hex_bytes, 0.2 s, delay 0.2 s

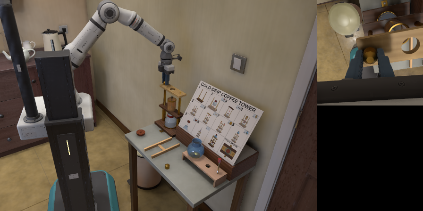R 59 635 1410, 0 100 0, 50 0 -87, 24. Base. Camera 929, 1 49 87, 100 -3 0

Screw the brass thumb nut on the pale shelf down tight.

8008027FA8008007EAAFE800800800
